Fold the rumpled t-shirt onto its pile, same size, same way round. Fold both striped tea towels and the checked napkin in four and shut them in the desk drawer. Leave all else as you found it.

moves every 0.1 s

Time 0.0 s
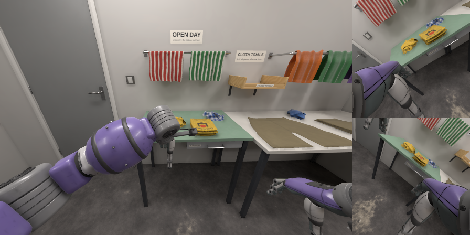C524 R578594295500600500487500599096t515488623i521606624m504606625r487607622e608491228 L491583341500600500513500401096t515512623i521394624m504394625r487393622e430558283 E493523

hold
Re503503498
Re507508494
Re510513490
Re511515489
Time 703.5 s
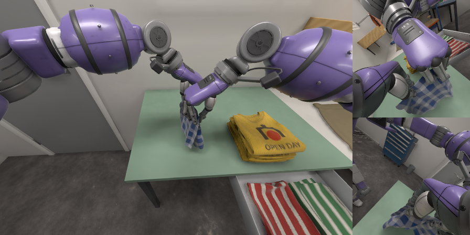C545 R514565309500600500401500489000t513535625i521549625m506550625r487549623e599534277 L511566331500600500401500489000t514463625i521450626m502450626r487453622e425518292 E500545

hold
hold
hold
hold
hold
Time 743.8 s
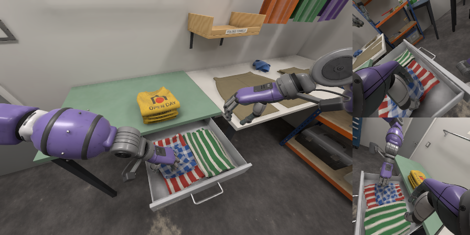C545 R549571314492600504410491542027t515526624i521568625m504568625r488569621e620537247 L488620293493600498403493476048t515485624i521422626m504422625r487422622e402535280 E500545

hold
hold
L500502500
L500505500
L500508500
L499510500
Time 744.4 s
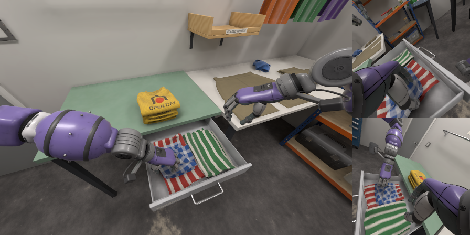C545 R549571314492600504410491542027t515526624i521568625m504568625r488569621e620537247 L488621293493600498403493476048t515485624i521422626m504422625r487422622e402537280 E500545

L499511500
L500511499
L500511500
L500510500
L500508500e503503502
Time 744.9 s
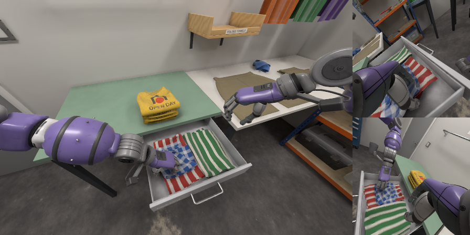C545 R549571314492600504410491542027t515526624i521568625m504568625r488569621e620537247 L487627292493600498403493476048t515485624i521422626m504422625r487422622e403541280 E500545

L500506500
hold
L500501500
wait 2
Lt500497501i500503500m500503500r500503500
Lt500495501i500506500m500505500r500505500
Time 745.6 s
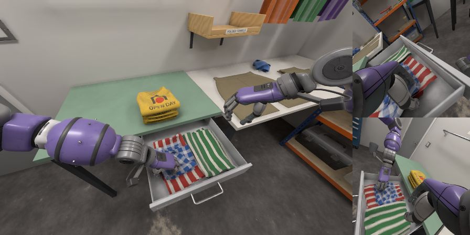C545 R549570314492600504410491542027t515526624i521568625m504568625r488569621e620537247 L487629292493600498403493476045t515483624i521424626m504423625r487423622e403541280 E500545

Lt500495500m500505500r500505500
Lt500495500i500506500m500505500r500506500
Lt500495500i500506500m500505500r500506500
Lt500496500i500506500m500505500r500506500
Lt500495500i500506500m500505500r500506500
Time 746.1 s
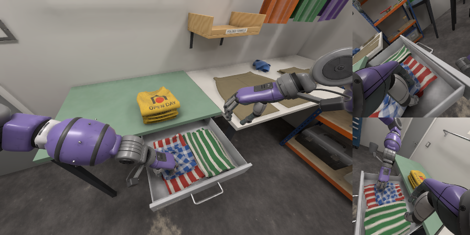C545 R549570314492600504410491542027t515526624i521568625m504568625r488569621e620537247 L487629292493600498403493476029t515476625i521433626m504431625r487432622e403541280 E500545

Lt500495500i500506500m500505500r500506500
Lt500495500i500506500m500505500r500506500
Lt500495500i500506500m500505500r500506500
Lt500495500i500506500m500505500r500506500
Lt500495500i500507500m500505500r500506500
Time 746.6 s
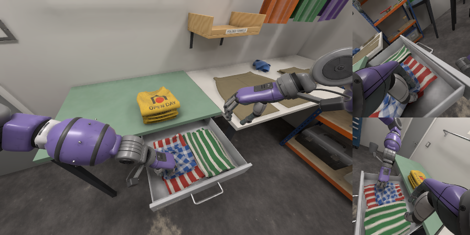C545 R549570314492600504410491542027t515526624i521568625m504568625r488569621e620537247 L487629292493600498403493476015t515470625i521441626m504438625r487441622e403541280 E500545

Lt500494500i500507500m500505500r500506499
Lt500494500i500507500m500505500r500506499
Lt500494500i500508499m500505500r500506500
Lt500494500i500507498m500505500r500505500
Lt500494500m500505500r500505500
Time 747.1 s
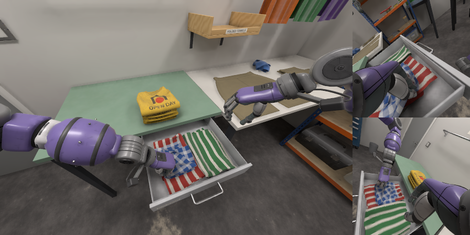C545 R549570314492600504410491542027t515526624i521568625m504568625r488569621e620537247 L487629292493600498403493476000t515463625i521449626m504447626r487450622e403541280 E500545

Lt500492499m500506500
Lt500492499m500506500
Lt501489497i499506498m500502499
Lt503475490i498514494m500505496
Lt505463482i497521490m501509494
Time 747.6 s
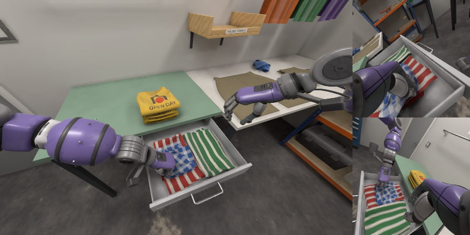C545 R549570314492600504410491542027t515526624i521568625m504568625r488569621e620537247 L487629292493600498403493476000t513461626i519449626m504449626r487453621e403541280 E500545

Lt506460479i498524488m501511494
hold
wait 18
L500497500
L501494501501500499500
L501490502
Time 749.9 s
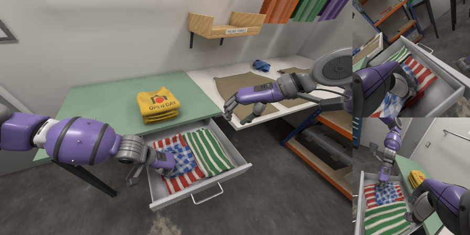C545 R549570314492600504410491542027t515526624i521568625m504568625r488569621e620537247 L487628292493600498403493476000t514460625i522450626m505449626r487453621e403541280 E500545

L501487502500500498500
L501486502500500498500
L501487501500500498500
L501486502501500498500
L501486502
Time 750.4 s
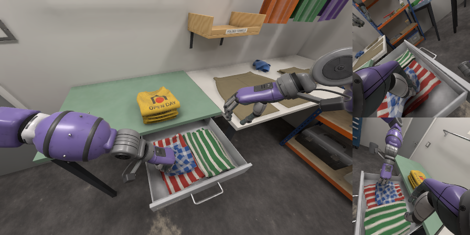C545 R549570314492600504410491542027t515526624i521568625m504568625r488569621e620537247 L488621293497600499403497476000t514460625i522450626m505449626r487453621e401537279 E500545

L501486502500500498500
L501486502500500498500
L501489501
L501492501500500499500
hold
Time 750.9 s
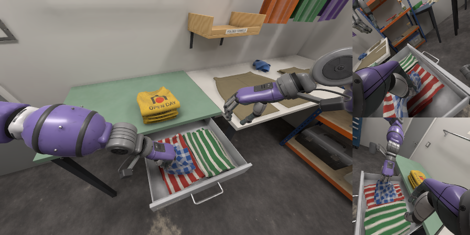C545 R549570314492600504410491542027t515526624i521568625m504568625r488569621e620537247 L489614294500600500403500476000t514460625i522450625m505449626r487453621e400533278 E500545

hold
hold
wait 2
L500499500
L501494501501499500500
L502489503e499492500
